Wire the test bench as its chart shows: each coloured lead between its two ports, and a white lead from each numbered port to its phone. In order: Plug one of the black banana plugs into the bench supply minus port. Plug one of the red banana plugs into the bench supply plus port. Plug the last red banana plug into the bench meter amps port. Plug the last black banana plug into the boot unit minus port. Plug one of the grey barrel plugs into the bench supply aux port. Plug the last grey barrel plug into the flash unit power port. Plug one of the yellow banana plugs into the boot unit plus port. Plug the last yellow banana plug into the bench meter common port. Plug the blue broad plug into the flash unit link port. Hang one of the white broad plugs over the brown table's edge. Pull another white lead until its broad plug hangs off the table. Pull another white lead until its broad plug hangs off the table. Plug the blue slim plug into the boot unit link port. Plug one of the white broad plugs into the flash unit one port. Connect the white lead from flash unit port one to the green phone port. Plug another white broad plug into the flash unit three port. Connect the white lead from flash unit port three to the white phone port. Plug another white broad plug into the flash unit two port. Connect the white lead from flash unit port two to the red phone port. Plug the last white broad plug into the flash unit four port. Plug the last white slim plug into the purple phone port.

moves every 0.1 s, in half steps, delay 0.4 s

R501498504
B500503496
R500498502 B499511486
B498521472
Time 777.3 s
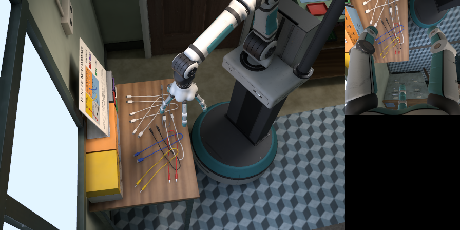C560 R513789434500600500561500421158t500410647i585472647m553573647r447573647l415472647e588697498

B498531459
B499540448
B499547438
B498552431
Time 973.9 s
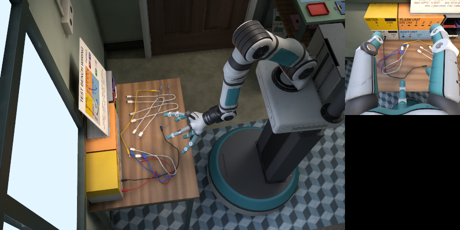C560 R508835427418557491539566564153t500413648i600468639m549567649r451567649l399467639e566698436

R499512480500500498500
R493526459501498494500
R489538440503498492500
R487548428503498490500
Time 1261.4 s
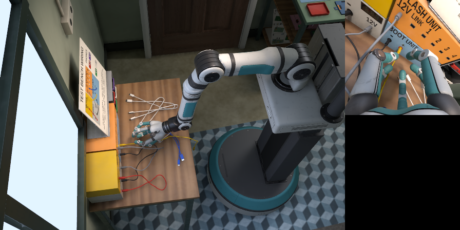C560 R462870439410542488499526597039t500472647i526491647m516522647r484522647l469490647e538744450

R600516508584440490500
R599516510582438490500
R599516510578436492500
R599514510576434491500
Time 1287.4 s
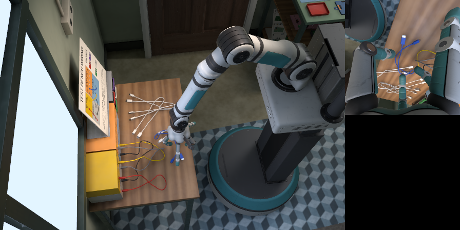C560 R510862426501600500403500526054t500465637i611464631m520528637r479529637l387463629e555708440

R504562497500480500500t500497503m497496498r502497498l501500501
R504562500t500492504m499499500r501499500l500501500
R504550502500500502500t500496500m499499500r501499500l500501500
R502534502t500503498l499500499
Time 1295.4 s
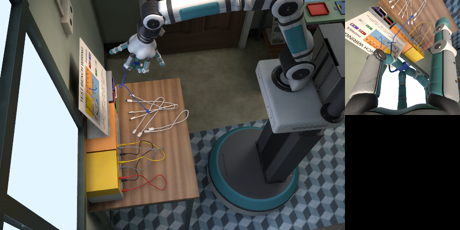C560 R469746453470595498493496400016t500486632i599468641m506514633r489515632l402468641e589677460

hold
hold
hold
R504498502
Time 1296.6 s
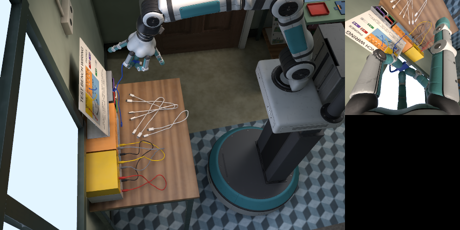C560 R469745453470595498493496400016t500486632i599468641m506514633r489515632l402468641e589677460

hold
hold
hold
hold
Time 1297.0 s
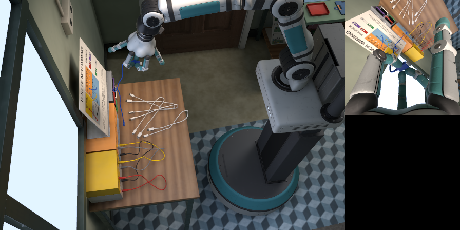C560 R469745453470595498493496400016t500486632i599468641m506514633r489515632l402468641e589677460

hold
hold
hold
hold
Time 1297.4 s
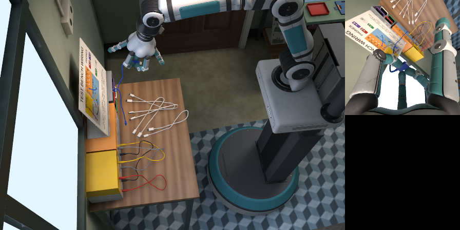C560 R469745453470595498493496400016t500486632i599468641m506514633r489515632l402468641e589677460

hold
hold
hold
hold
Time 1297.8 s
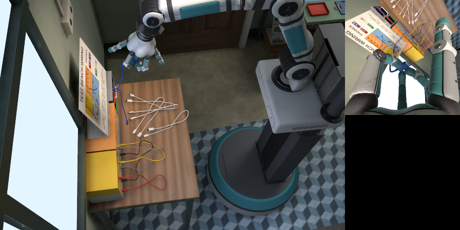C560 R469745453470595498493496400016t500486632i599468641m506514633r489515632l402468641e589677460

hold
hold
Rr503493495
hold
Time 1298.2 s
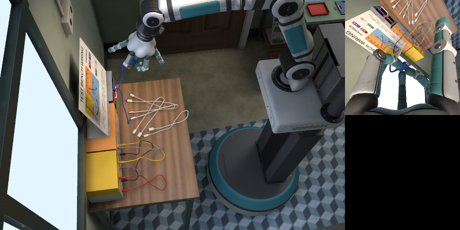C560 R469745453470595498493496400016t500486632i599468641m506514633r489515632l402468641e589677460

hold
hold
hold
hold
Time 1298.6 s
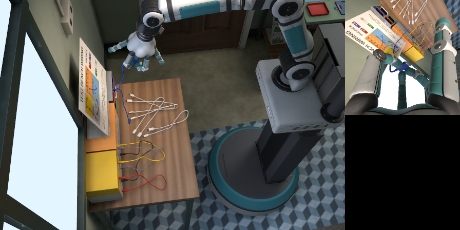C560 R469745453470595498493496400016t500486632i599468641m505514633r488514631l402468641e589677460

hold
hold
hold
hold
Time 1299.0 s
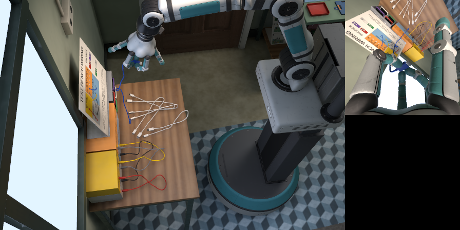C560 R469745453470595498493496400016t500486632i599468641m505514633r488514631l402468641e589677460

hold
hold
hold
hold
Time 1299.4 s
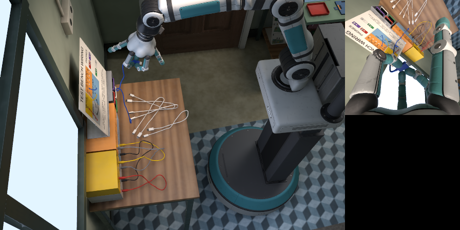C560 R469745453470595498493496400016t500486632i599468641m505514633r488514631l402468641e589677460

hold
hold
hold
hold
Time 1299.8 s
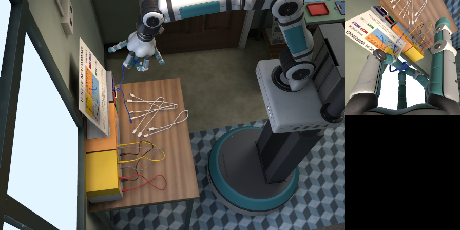C560 R469745453470595498493496400016t500486632i599468641m505514633r488514631l402468641e589677460

hold
hold
R495506491
R487516478498498500500
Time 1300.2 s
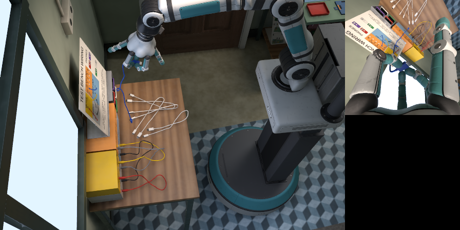C560 R469745453470595498493496400016t500486632i599468641m505514633r488514631l402468641e589677460

R474530463
R467540456498500502500
R474548465498500500500
R488552482498500498500t500509493r504493494
R497554494498500498500t500509494m498490494
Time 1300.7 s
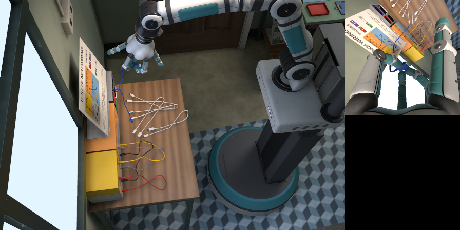C560 R467747449470595497494495400016t500486632i599468641m505514633r488514631l402468641e585679459

R502554500500500496500
R502552502500500496500r503493495
R502548502500500496500
R502540502500500496500
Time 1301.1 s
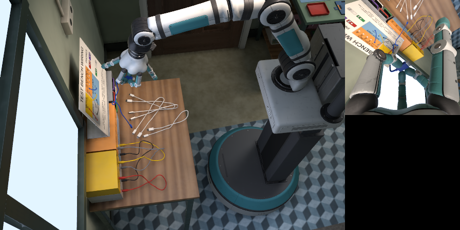C560 R461759442471596496494494400016t500486632i599468641m505514633r488514631l402468641e579682457

R504534502500500496500
R504534502500500496500
R501532504500500496500
R502528502499500496500
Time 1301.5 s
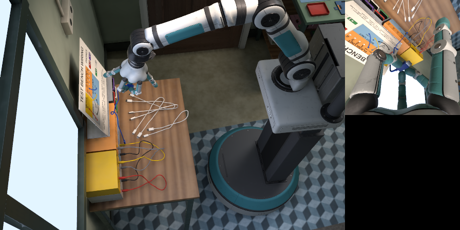C560 R461769442474597497493495400016t500486632i599468641m505514633r488514631l402468641e576684456

R502522502
R502510502500500498500
hold
hold
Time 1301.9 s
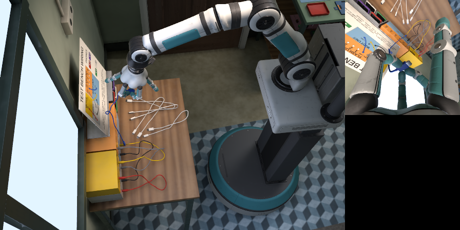C560 R461778442478598497493496400016t500486632i599468641m505514633r488514631l402468641e572687456

hold
hold
R502514500500498500500
R502534496500494498500
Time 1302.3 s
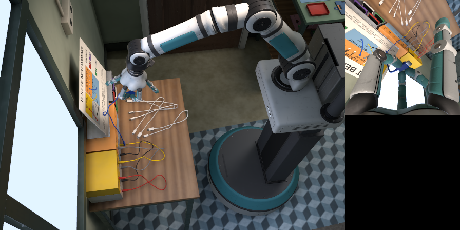C560 R461780442479598497493496400016t500486632i599468641m505514633r488514631l402468641e571688456

R501566492503490494500
R501592488503486492500
R506612485503484490500
R514618484503484490500
R530618486503488490500
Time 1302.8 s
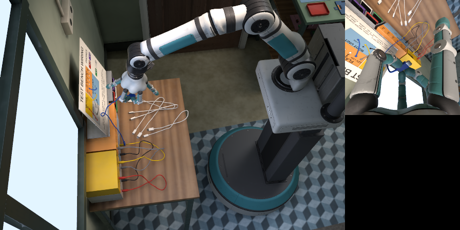C560 R461786441481598497496496400016t500486632i599468641m505514633r488514631l402468641e570689456

R548614490501490492500t500509493m498489493r503493494
R567606494501494492500t500511491m497488492r504492493
R581598498501498492500t500512490m497488491r505491492
R587590499501500494500m496487491r505490492
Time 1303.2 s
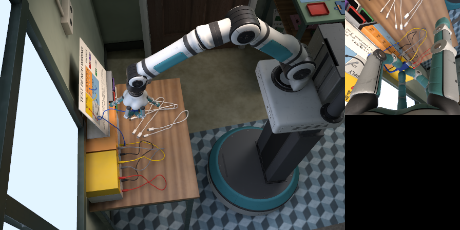C560 R465814437490599498508499400016t500486632i599468641m505514633r488514631l402468641e558700452

R591588499501500494500t500509493m498490494r503493495
R593586499501500494500
R595586500501500494500
R595586500
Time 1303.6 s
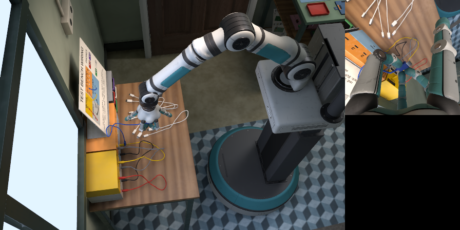C560 R481837436496600499511500401016t500486632i599468640m505514633r488514631l402468641e556703450

R595586502500500498500
R597584500
R593580499
R576562501498500504500
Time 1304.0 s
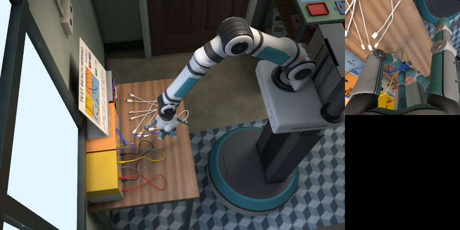C560 R501856436499600500511500401016t500486632i599468640m505514633r488514631l402468641e554707447

R558542503497502506500
R550532504497502508500t500510492m498489493r504492494
R550534504499500508500t500509493m499490494r503493495
R560534503496502516500
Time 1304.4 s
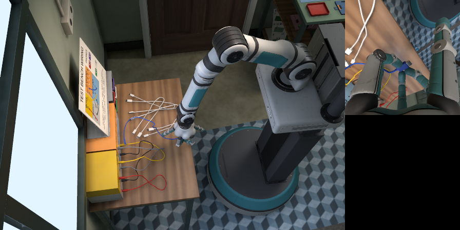C560 R520873435499600500511500401016t500486632i599468640m505514633r488514631l402468641e551713444

R574532505495504528500
R576532507495502538500t500510493m498489493
R565536508499500544500
R547544508500500546500
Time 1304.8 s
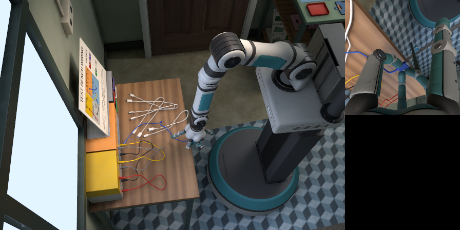C560 R531881436491600498510499400016t500486632i599468640m506513633r488514631l402468641e549718441

R528554505500498546500t500511491m497488492r504492494
R516558504498498546500t500513490m496487491r505491493
R508558503497498544500
R504550502495498538500
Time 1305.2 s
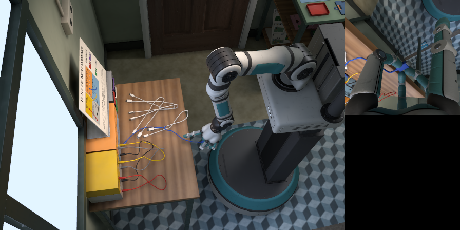C560 R544889437461592496509499400016t500486633i599468640m506513633r488514631l402468641e546733431

R502536502497498528500
R502520502498498518500
Rt500510492m498489493r504493495
Rt500509493m499490494r503494496
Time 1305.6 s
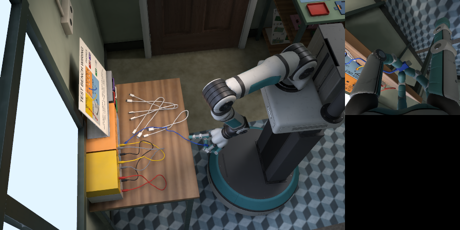C560 R545900438438578494511501401015t500486633i599468640m505513633r488514631l402468641e545756423

hold
hold
hold
hold
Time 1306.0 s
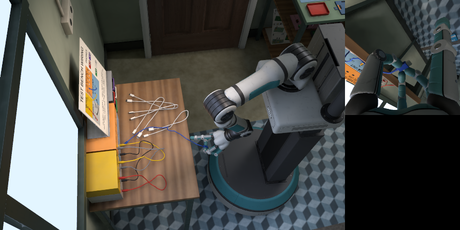C560 R545904438430571492512500401015t500486633i599468640m505513633r488514631l402468641e547769421

hold
R500500500
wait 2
R502498502
hold
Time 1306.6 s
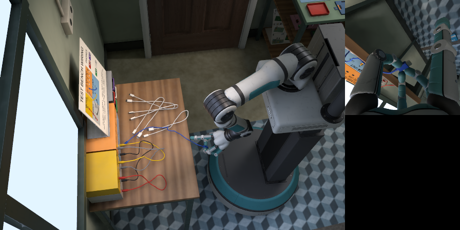C560 R545904438430571492512500401016t500486633i599468640m505513633r488514631l402468641e547769421

Rm497491494
Rt500502501i498500501m502497501r499500503l501500500
Rt500479513i494502503m516517514r487518515l504502502
Rt500451519i490503505m533541518r473539520l505502503
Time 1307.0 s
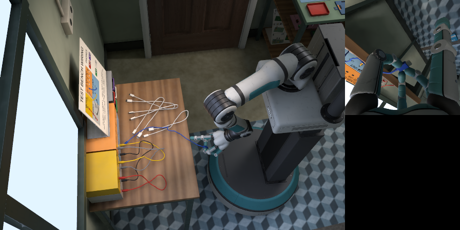C560 R545904437430571492512500401016t500486633i599468640m505513633r488514631l402468641e548769420

Rt500437514i489503505m542554511r465551513l506502502
Rt500445502m529538503r471543502l502501500
Rt500468495m519524495r482526495l500500499
Rt500484496m509513496r491512496
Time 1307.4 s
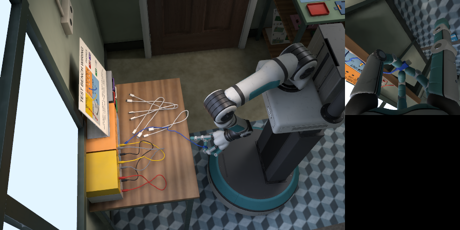C560 R545904438430571492512500401021t500483636i597469642m509515637r486516636l405469643e547769421

Rt500494498i499501500
Rt500497499
hold
hold
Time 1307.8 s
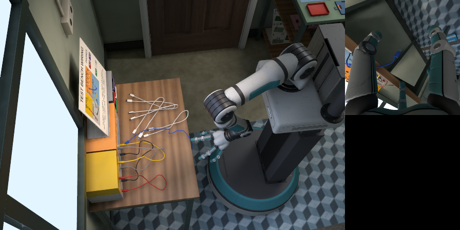C560 R545904438430571492512500401149t500416649i587472646m547564650r451568649l415472648e547769421

hold
hold
Rt500501500
hold
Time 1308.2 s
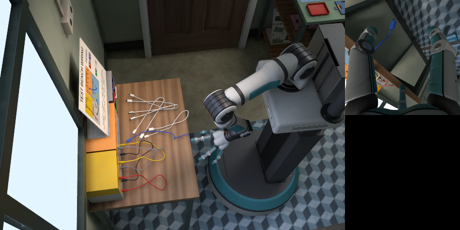C560 R545904437430571492512500401158t500410647i586472647m552573647r447572647l415473649e547769421

hold
hold
hold
hold
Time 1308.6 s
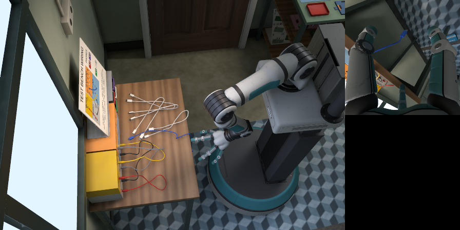C560 R545904438430571492512500401158t500410646i586472647m553573647r447572647l415473649e547769421

hold
hold
hold
hold
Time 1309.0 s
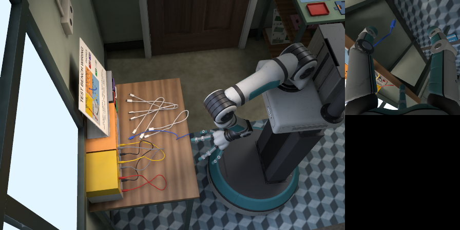C560 R545904438430571492512500401158t500410646i586472647m553573647r447572647l415473649e547769421

hold
hold
hold
hold
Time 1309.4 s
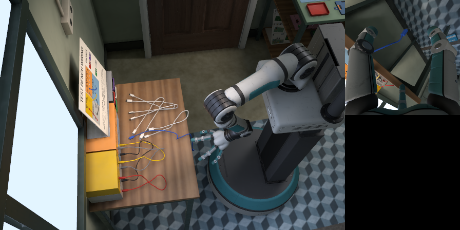C560 R545904438430571492512500401158t500410646i586472647m553573647r447572647l415473649e547769421

hold
hold
hold
hold
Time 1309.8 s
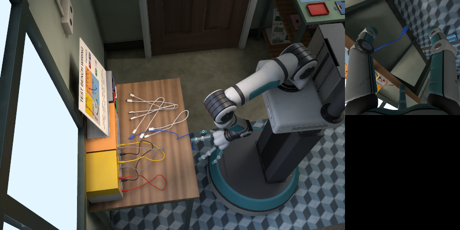C560 R545904438430571492512500401158t500410646i586472647m553573647r447572647l415473649e547769421

hold
hold
hold
hold
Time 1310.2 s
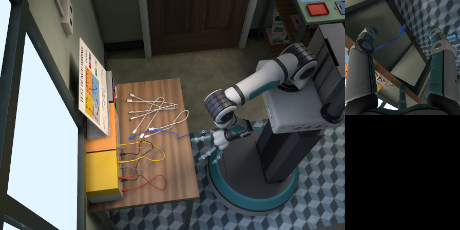C560 R545904438430571492512500401158t500410646i586472647m553573647r447572647l415473649e547769421

hold
hold
hold
hold
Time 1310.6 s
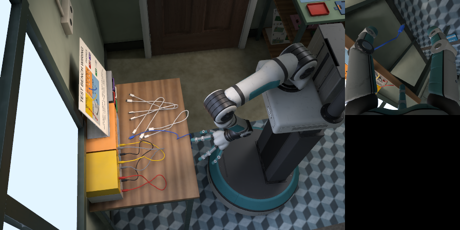C560 R545904438430571492512500401158t500410646i586472647m553573647r447572647l415473649e547769421

hold
hold
hold
hold
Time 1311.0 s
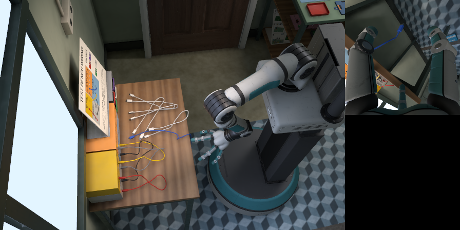C560 R545904438430571492512500401158t500410646i586472647m553573647r447572647l415473649e547769421

hold
R509504507499502496500t500504500i497501500m499498500r502498500l502501498
R520512517497506490500t500507500i493502500m496495500r504495500l505502498
R534524532494510483500t500510500i491503500m495492500r506493500l509503498
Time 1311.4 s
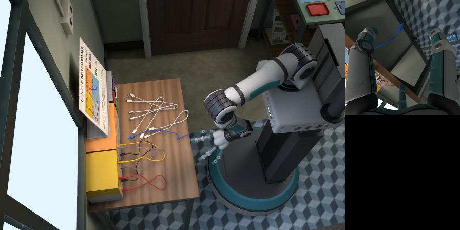C560 R545904438430571492512500401158t500410646i586472647m553573647r447572647l415473649e547769421

R541536545491514477500t500510500i490503500m494491500r506492500l507502498
R524542549487518478500t500509500i490503500m494492499r506492499l507502499
R498542548486522482500t500507500i490503500m494492499r506492499l508502499
R477538541487522490500t500505500i489503500m494492500r506492500l509503500
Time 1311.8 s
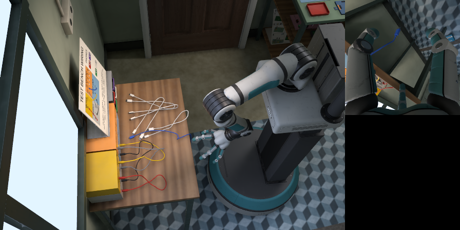C560 R548906440433574493509498400154t500416647i581474647m550569647r450569647l420474648e547770422

R466532532486518496500t500505500i489503500m494491500r506492500l510503500
R469524524490512497500t500506500i489503500m493491500r507491500l511503500
R478516517494508497500t500507500i489504500m493491500r507491500l510503500
R489506509t500508500i489504500m493491500r507491500l510503500
